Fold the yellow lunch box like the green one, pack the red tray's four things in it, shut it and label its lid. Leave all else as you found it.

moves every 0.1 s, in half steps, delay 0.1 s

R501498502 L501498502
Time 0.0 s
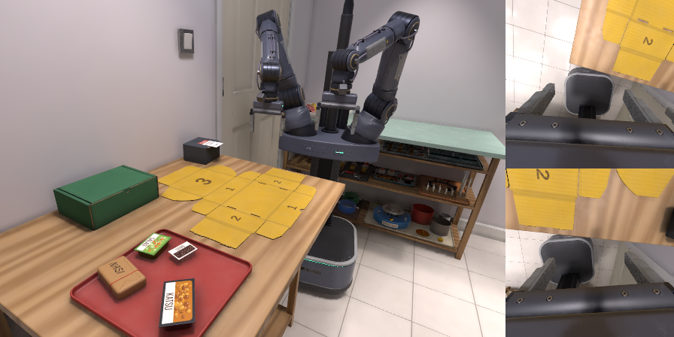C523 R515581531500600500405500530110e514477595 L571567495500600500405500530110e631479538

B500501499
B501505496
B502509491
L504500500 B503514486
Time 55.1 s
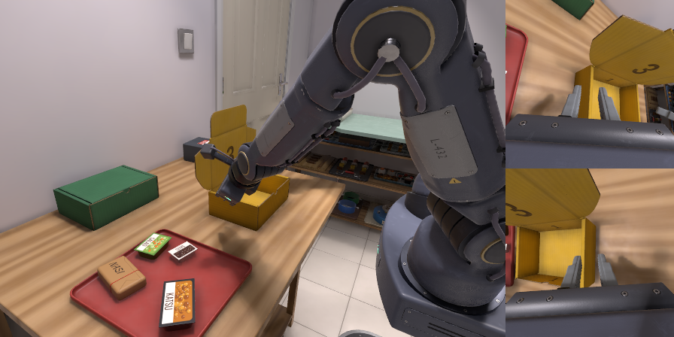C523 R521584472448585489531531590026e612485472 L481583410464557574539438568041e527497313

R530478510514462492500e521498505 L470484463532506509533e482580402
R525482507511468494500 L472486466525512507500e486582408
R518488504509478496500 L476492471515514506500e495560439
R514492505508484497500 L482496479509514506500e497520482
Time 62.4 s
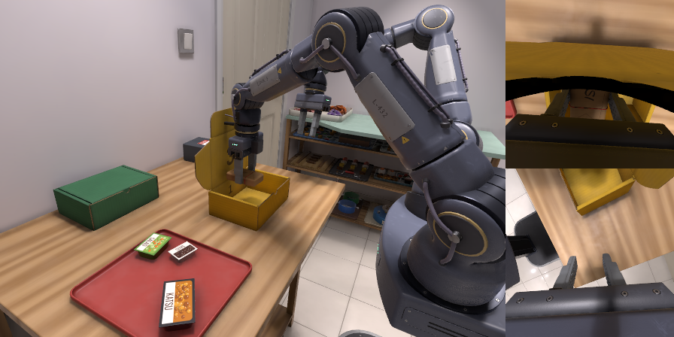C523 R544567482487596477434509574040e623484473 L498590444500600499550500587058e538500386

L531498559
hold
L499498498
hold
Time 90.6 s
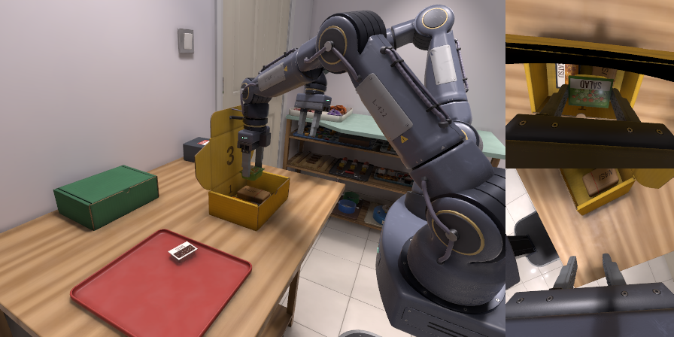C523 R544567482487596477434509574040e623484473 L503587453500600499548500588066e540501389

hold
hold
hold
hold
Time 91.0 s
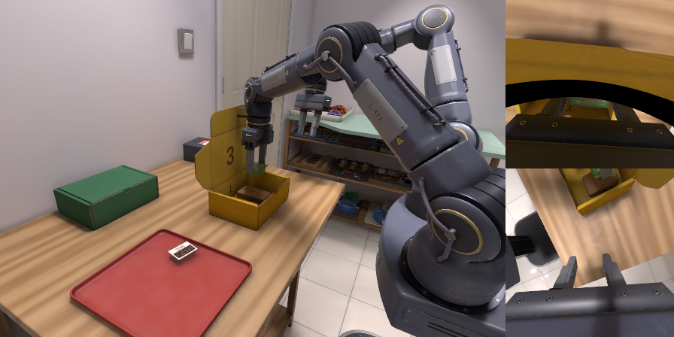C523 R544567482487596477434509574040e623484473 L503588454500600500548500588066e540502390

hold
L499498496
hold
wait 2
L500530497
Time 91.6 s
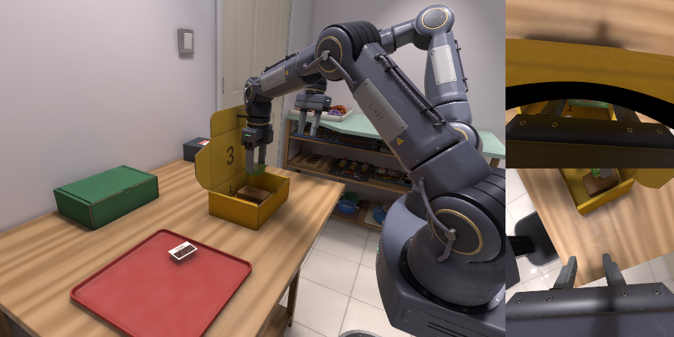C523 R544567482487596477434509574040e623484473 L503588454500600500548500588066e540502390

L500560497
L500570497
L500554500
L502540499
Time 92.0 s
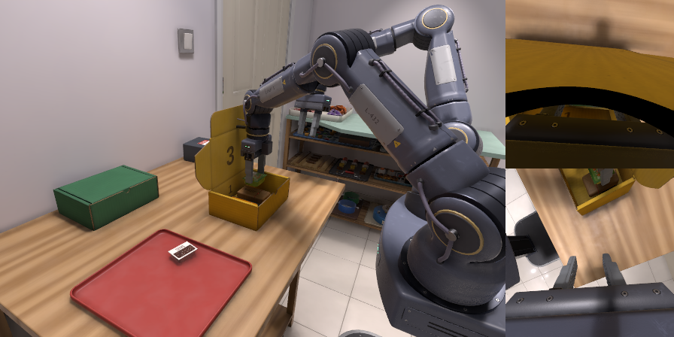C523 R544567482487596477434509574040e623484473 L503599454500600500548500588066e538506393

L500528497500500500513
L500514497
hold
hold
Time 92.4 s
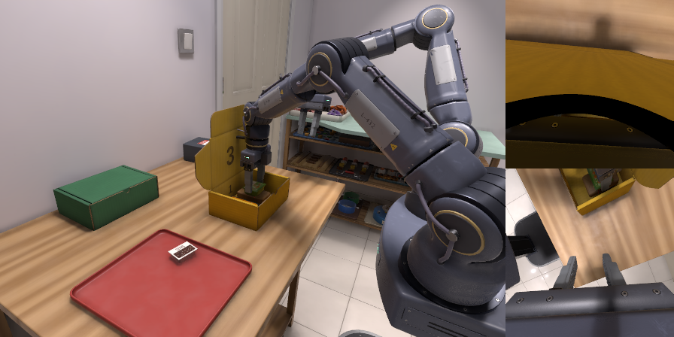C523 R544567482487596477434509574040e623484473 L503604454500600500548500588071e537508394

hold
hold
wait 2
L501456494
L498420487500498500485
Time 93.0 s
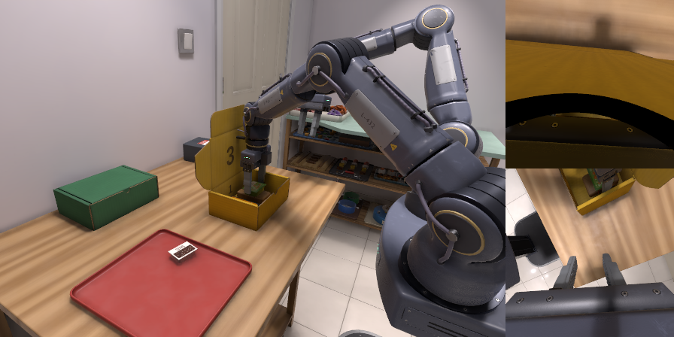C523 R544567482487596477434509574040e623484473 L503601454500600499548500588079e538507393

L488422457501490502500
L477456425500482500500
L470478405500476500500
L469488401500474500500
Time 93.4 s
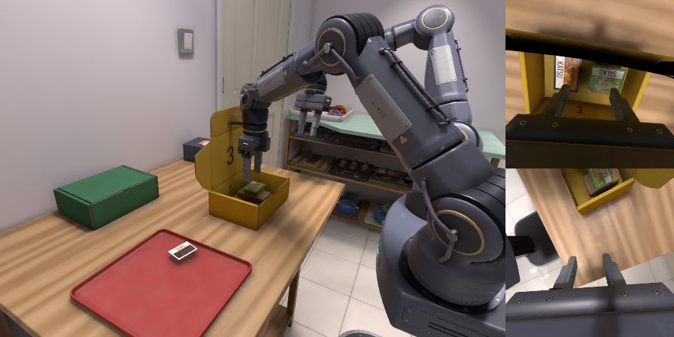C523 R544567482487596477434509574040e623484473 L499590441500600500538500593064e538497383

L468492399500474500500
L469494401500474500500
L469494401500474500500
L468494399500474500500
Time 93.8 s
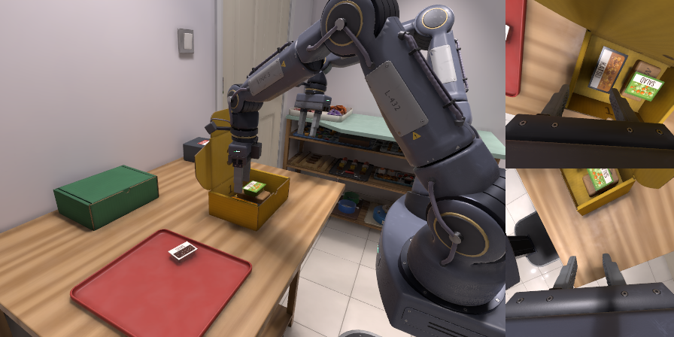C523 R544567482487596477434509574040e623484473 L492589420500600500519500598064e538490370

L466496401499472498500
L463498403499466498500
L456500408500458500500
L448502414498450501500
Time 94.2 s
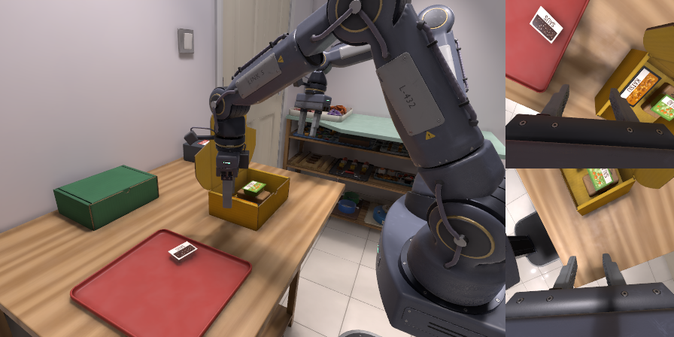C523 R544567482487596477434509574040e623484473 L483589400500600500494500600064e536487360

L448506429498444501500
L446510443500440500500
L445512456500440500500
L445514463500440500500
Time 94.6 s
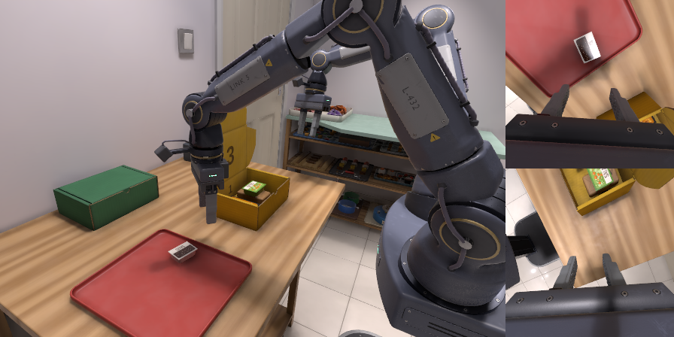C523 R544567482487596477434509574040e623484473 L472591388500600500454500589064e532490359

L446514468500440500500
L451514471500444500500
L470508480500464503500
L491502492500486503500
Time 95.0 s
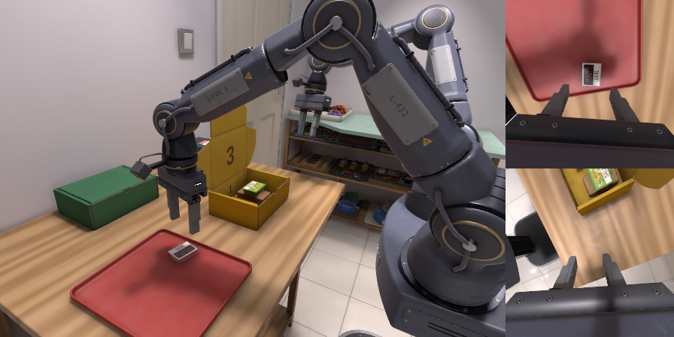C523 R544567482487596477434509574040e623484473 L462594382501600500424501565064e527495362

L502498499
hold
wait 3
L503498500
hold
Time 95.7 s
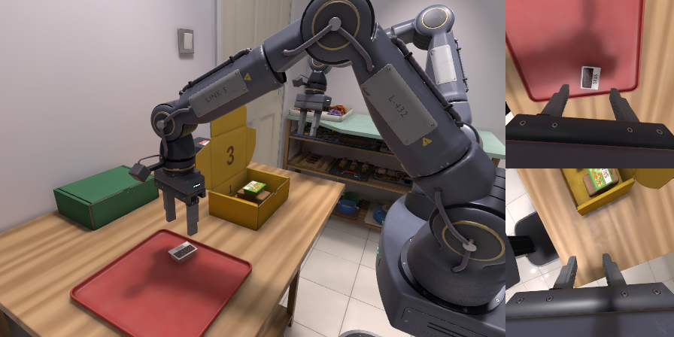C523 R544567482487596477434509574040e623484473 L462594382500600499424500565064e527495362

hold
hold
L503532500500500500497
L501564502
L501570502
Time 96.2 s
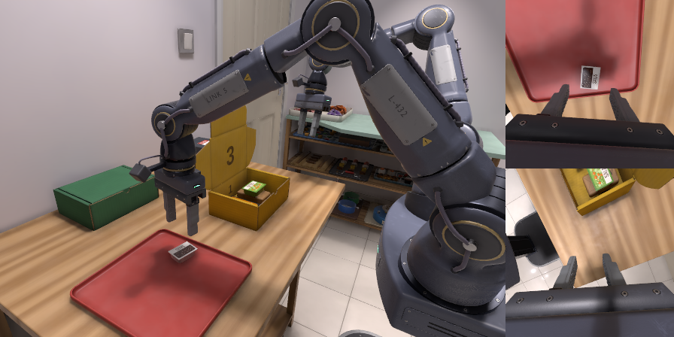C523 R544567482487596477434509574040e623484473 L462598382500600499424501565064e525498363

L503558500500502500497
L503546498500500500497
L502540499501500502497
L500524500501500502497
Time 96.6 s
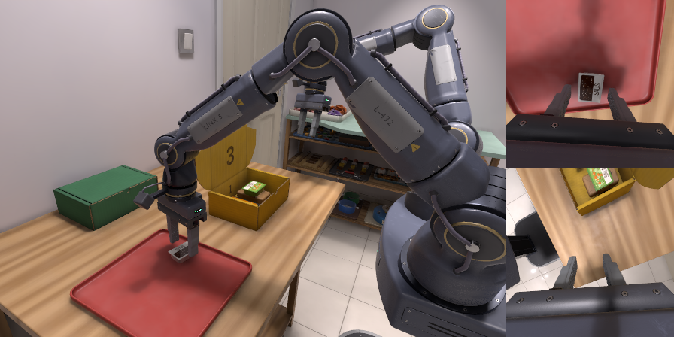C523 R544567482487596477434509574040e623484473 L462610383500600499424501565056e521503365

L502508499500500500497
hold
L502498499500500500497
hold
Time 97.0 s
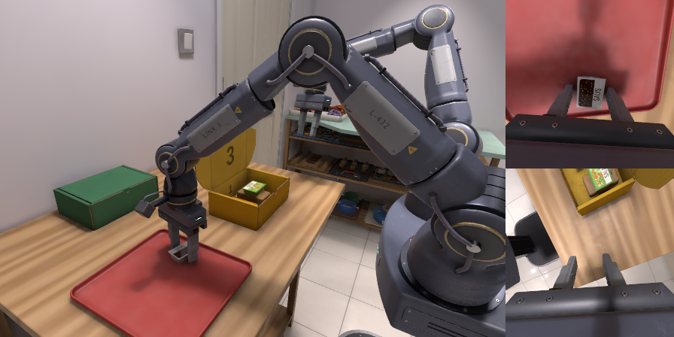C523 R544567482487596477434509574040e623484473 L462612383500600499424501565051e520503366

L502498499500500500497
hold
L502498499500500500497
hold
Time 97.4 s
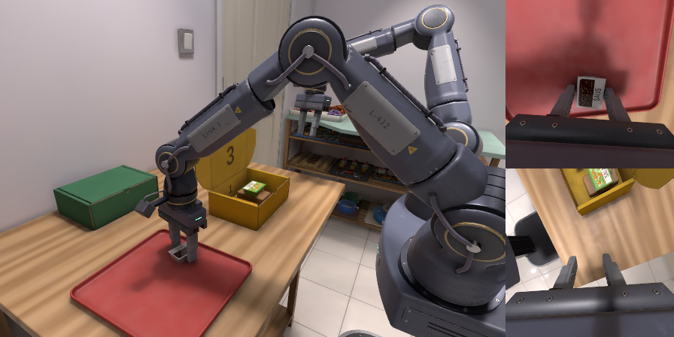C523 R544567482487596477434509574040e623484473 L462612383500600499424501565045e521503366

L500498500501500502497
hold
L502498499500500500497
hold
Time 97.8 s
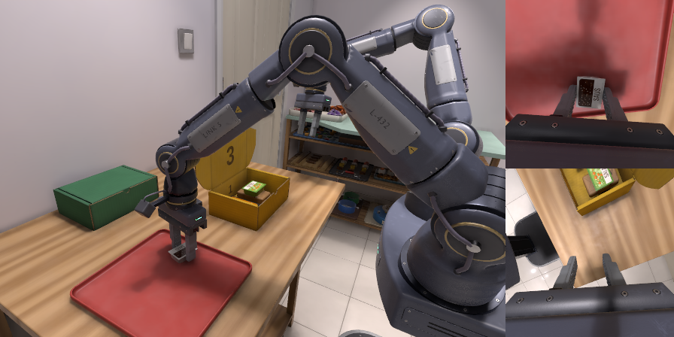C523 R544567482487596477434509574040e623484473 L462612383500600500424500565040e521503365

L502500499500500500497
hold
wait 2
L502454499
L506412501500504500500
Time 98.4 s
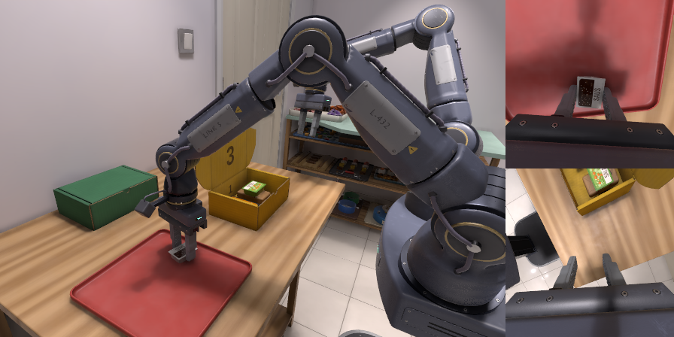C523 R544567482487596477434509574040e623484473 L463612383500600499424501565039e522502365

L519402508500520500500
L535420517500536500500
L546444525500552500500
L554468529500560500500
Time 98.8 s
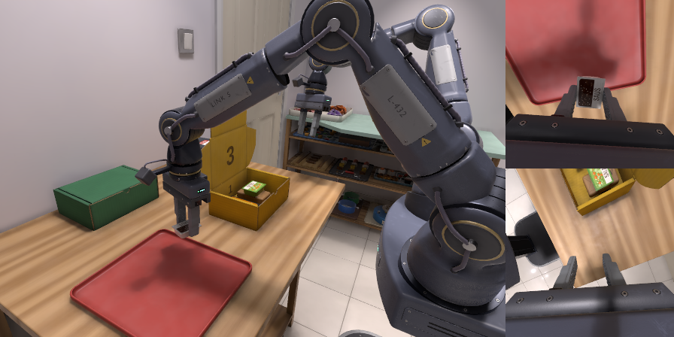C523 R544567482487596477434509574040e623484473 L467593385499600500437500578039e530492361

L558482534499564498500
L558488544499564498500
L554490559500564500500
L550494575500562500500
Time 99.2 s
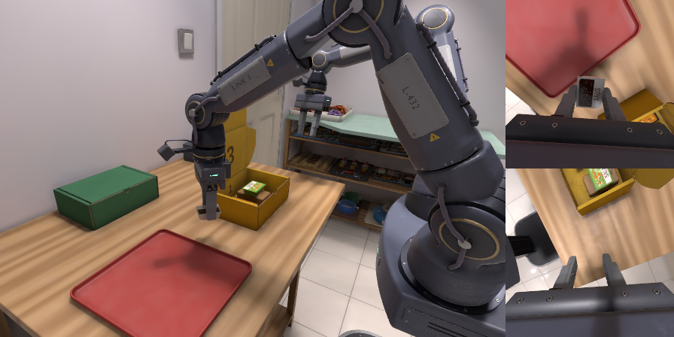C523 R544567482487596477434509574040e623484473 L479590394500600499479501598039e535487360

L544496589502558499500
L538498599502552499500
L533500605500546500500
L529500606500542500500
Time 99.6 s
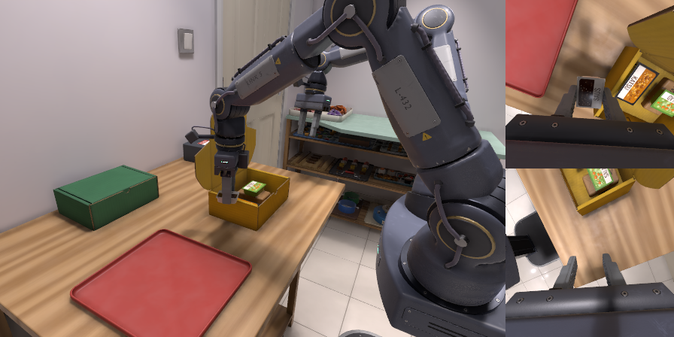C523 R544567482487596477434509574040e623484473 L488589413500600500520500598039e536490368

L526502605500540500500
L524502597500538500500
L518500564500526500500
hold
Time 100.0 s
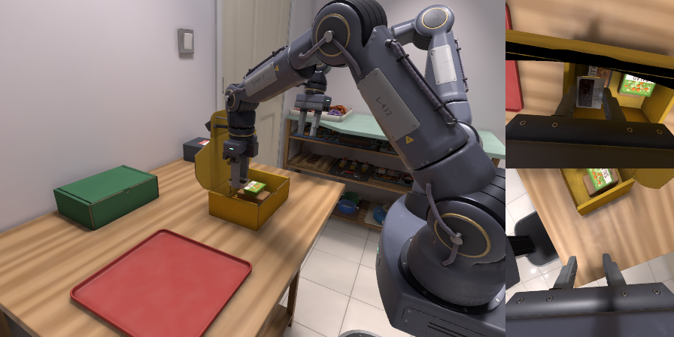C523 R544567482487596477434509574040e623484473 L493590435500600499547501588039e535497379

hold
hold
hold
hold
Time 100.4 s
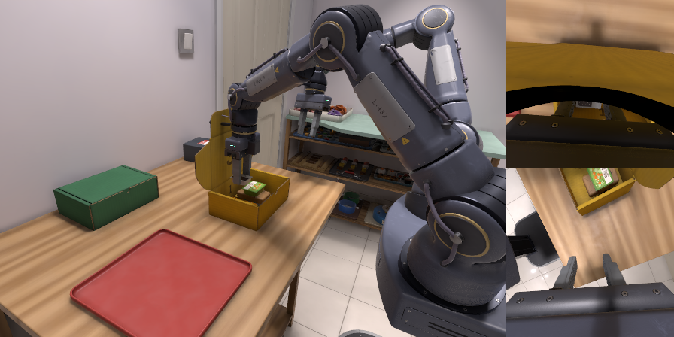C523 R544567482487596477434509574040e623484473 L493590436500600499548501588039e535497379

hold
L499498496
hold
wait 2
L502532499
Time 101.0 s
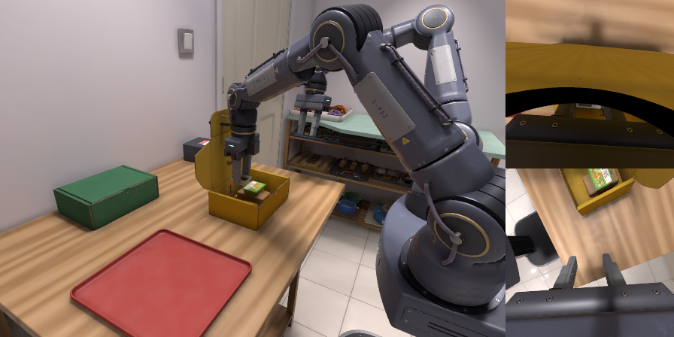C523 R544567482487596477434509574040e623484473 L493590435500600499548501588039e535497379

L502562499
L500570497
L502558496
L502542496
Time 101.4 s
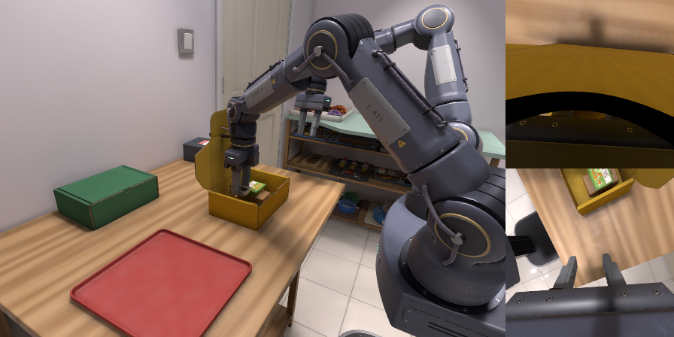C523 R544567482487596477434509574040e623484473 L493601436500600499548501588039e532502382

L500528497501500502509
L502516499
L502504499
hold
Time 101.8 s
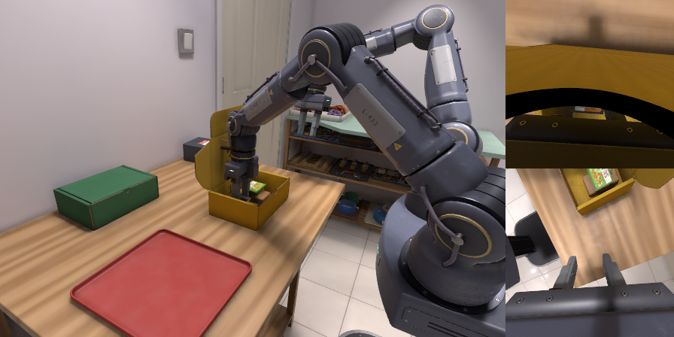C523 R544567482487596477434509574040e623484473 L493607435499600499548501588048e531503383

hold
hold
R484496502495494506497 L500454497
R468492507488488514500 L499412496502504499489
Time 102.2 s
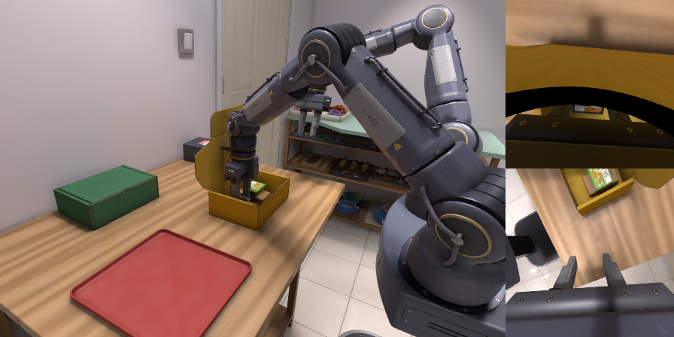C523 R543567482486596475433509573040e622484474 L493604435499600499548501588048e532502382

R460490510485486516500 L493400488502520499500
R460490510486486515500 L487414475503538500500
R459490508486484515500 L479430465504552499500
R459490508485484516500 L477442462504558499500
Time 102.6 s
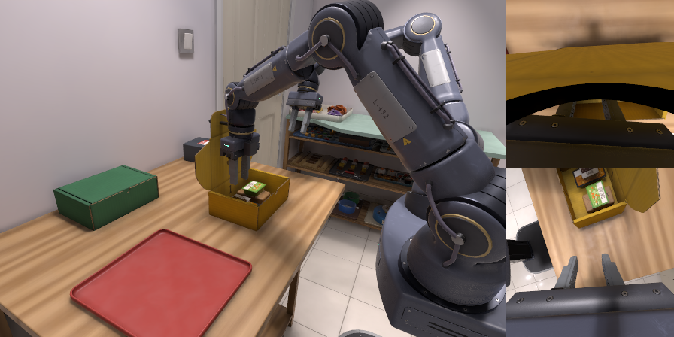C523 R535565485479590463424508564037e618489480 L490585431500600502568499573037e533494372

R460490510485486516500 L477450462504560499500
R460490510486486515500 L477450462506562501500
R460490507486486515500 L479452461504562499500
R459492508488488514500 L477452459503564500500
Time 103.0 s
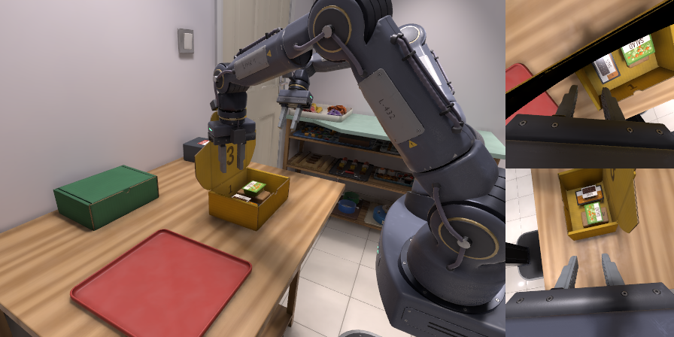C523 R526563487474583451417506555037e612497487 L485575424502600505593496537037e531492362

R457494509488490511500 L476452461503564500500
R458496507492492509500 L477452462506562501500
R456498505493494508500 L479452461506564501500
R458498504495496506500 L477452462504564499500
